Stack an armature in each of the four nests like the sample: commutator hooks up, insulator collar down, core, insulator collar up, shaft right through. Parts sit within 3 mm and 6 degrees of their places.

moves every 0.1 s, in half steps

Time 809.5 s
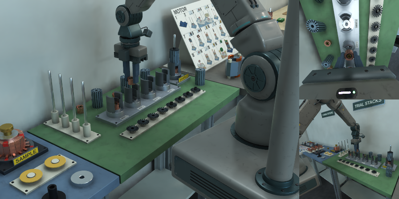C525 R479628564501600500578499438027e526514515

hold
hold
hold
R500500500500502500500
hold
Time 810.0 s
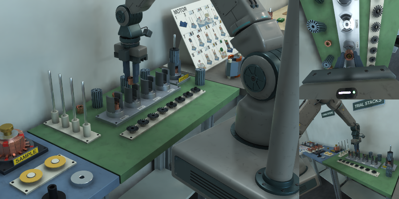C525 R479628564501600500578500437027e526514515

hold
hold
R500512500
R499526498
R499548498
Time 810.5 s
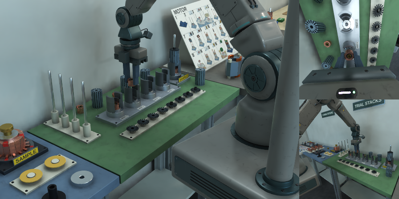C525 R479630564501600500578499437027e525515516

R500560500
R500558500
R500544500
R500528500
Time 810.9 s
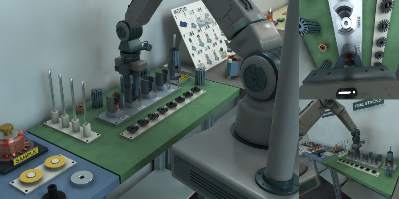C525 R478642564501600500578499437027e521520520

R500518500
hold
hold
hold
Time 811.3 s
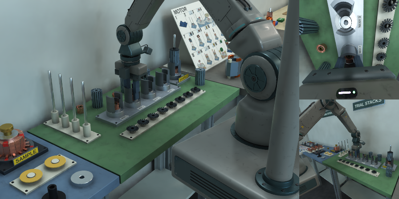C525 R478644564501600500578500437027e521522520

R500502500500500500513
hold
R500500500
hold
R500496500
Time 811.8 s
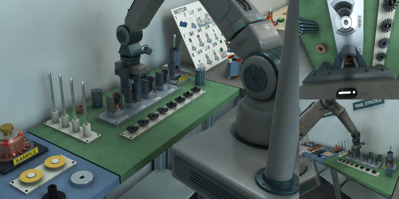C525 R478644564501600500578500437040e520522520

R500486500
R500468500
R500440500502498499500e523468484
R497418497502494499505e528458475
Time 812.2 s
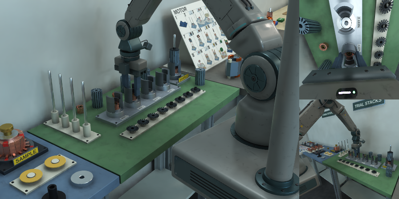C525 R478638564501600501578500437040e523518518

R479420485502482499500
R456438473502468499500
R431466466504460498500
R421488466504460500500
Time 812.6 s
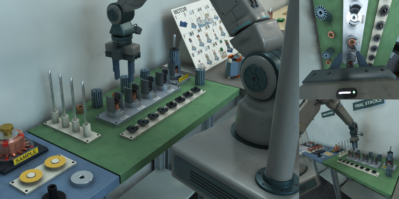C525 R470625560501600503588500453045e523513513

R413508469504460498500
R413516478504460498500
R410524488504460498500
R412528496503460501500
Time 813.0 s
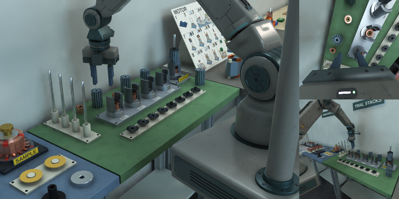C525 R452627556501600506598500480045e514520513

R415538504503462501500
R423546509504462500500
R435558510504462500500
R453564511504464500500
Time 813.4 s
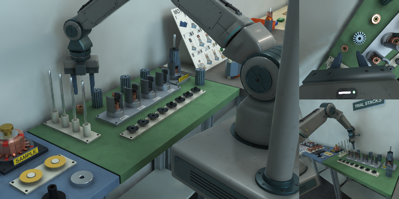C525 R436636557500600508600500508045e503533516

R473556509503474501500
R488538503503486501500
R498516501
R500506500500498500500
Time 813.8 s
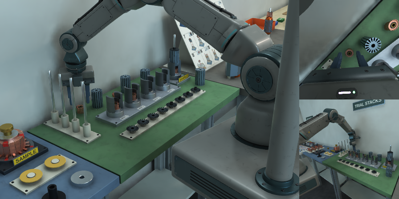C525 R433645558499600509598499520045e500540518

hold
hold
hold
R502512499
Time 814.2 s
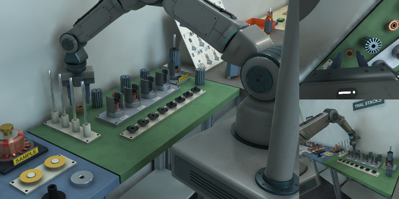C525 R433645558498600509598500521045e500541518

R502528499
R500536500
R500530500
R500516500
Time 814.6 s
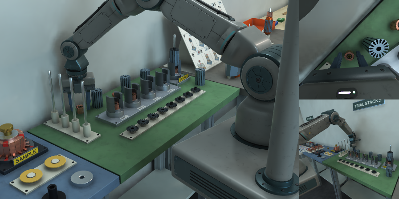C525 R433652558499600509598499521045e499544519

hold
hold
R500500500500500500460
R500500500500500500460
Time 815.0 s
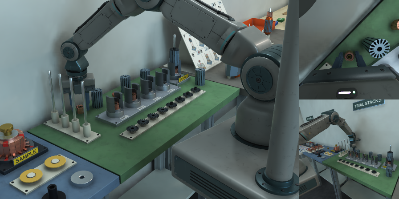C525 R433652558499600509598499521028e498545519

R500500500500500500462
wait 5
R502486499500504500500
R504470500500506500500e511480500
R518446497500514500500e522456495
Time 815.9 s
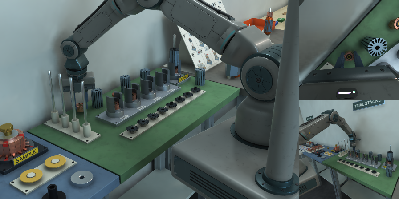C525 R433649558499600509598500519028e499543518

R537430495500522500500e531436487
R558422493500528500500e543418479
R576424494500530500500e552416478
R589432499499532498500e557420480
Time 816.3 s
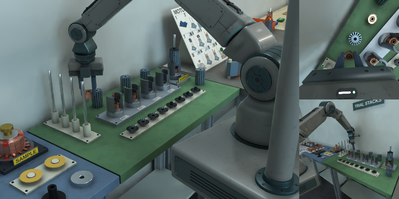C525 R443635557500600510600500501028e508527515

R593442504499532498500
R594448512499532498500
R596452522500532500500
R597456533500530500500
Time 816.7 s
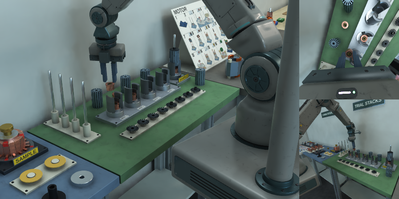C525 R463623559502600509598500478004e519514511

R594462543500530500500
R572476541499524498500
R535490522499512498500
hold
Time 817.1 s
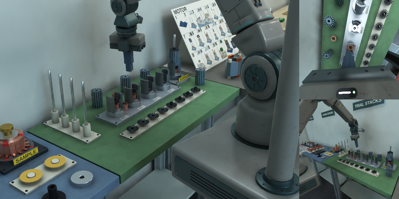C525 R477618566504600509593500463000e527509510

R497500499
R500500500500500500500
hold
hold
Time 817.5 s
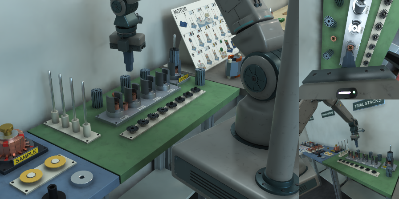C525 R477618565504600509593500463000e527509510

hold
hold
R493496488498506501540
R484496472496512502540
R476510458494518502530
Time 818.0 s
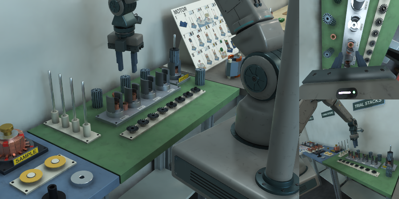C525 R475618562503600507591500458045e526509509

R473528457493522503500
R480548467492524506500
R490556482492522506500
R497548493494514502500
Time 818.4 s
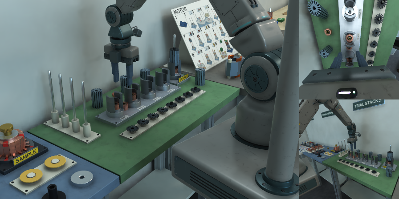C525 R472627556501600501583500444045e522512510

R499530498498508501500
R499512498
hold
hold
hold
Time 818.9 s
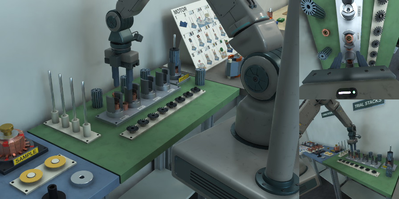C525 R471630556501600501582500442045e521513511

hold
R500510500
R500526500
R498546501
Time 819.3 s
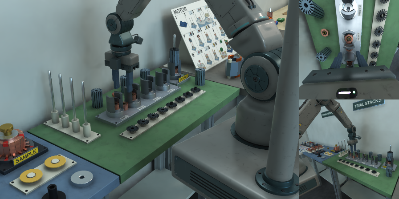C525 R471633556501600501582500442045e520514512

R498562501498498501500
R500568500
R500564500
R500546500
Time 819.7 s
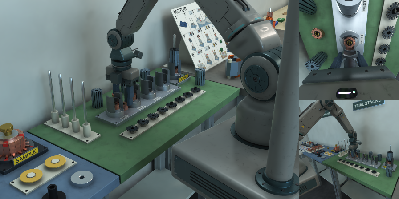C525 R471646556501600500582499443045e516522517

R500528500
R500512500
hold
hold
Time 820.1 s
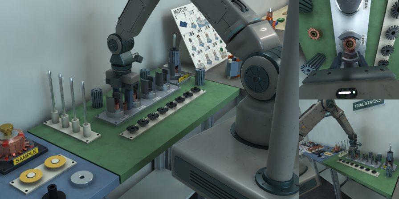C525 R471649556500600500582500443045e515524518

R500500500500500500460
R500500500500500500460
R500500500500500500460
R502500499500500500490
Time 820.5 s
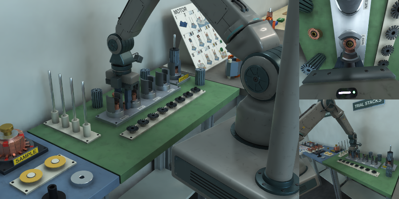C525 R471649556500600500582500443028e515524518

R502500499500500500490
R500500500500500500490
hold
hold
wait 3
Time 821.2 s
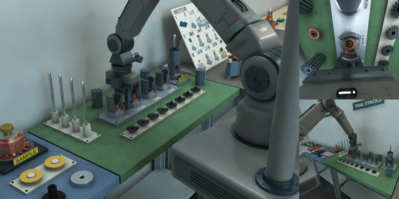C525 R471649556501600500582500443028e515524518

R500488500
R500472500
R500442500e524468485
R503420501e531458480
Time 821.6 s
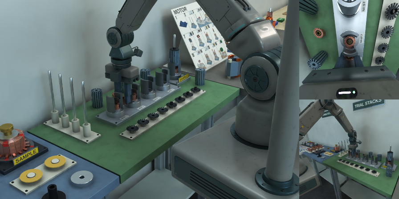C525 R471641556500600500582500443028e517521516

R504410505500502500500e533454475
R509418511e530462479
R527440534500504500500e533476497
R550462561499504498500
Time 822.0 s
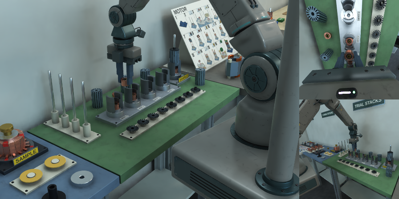C525 R475626560500600501581500441028e524513512

R563486577500506500500
R566500583500506500500
R564508579500506500500
R559512573500506500500
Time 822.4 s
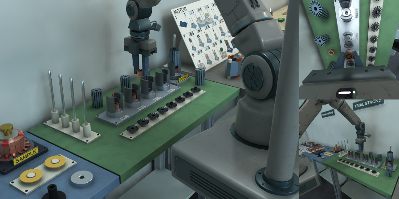C525 R488626577501600500579500438028e530514519

R542514552
R526514530
R510508513502500499500
hold
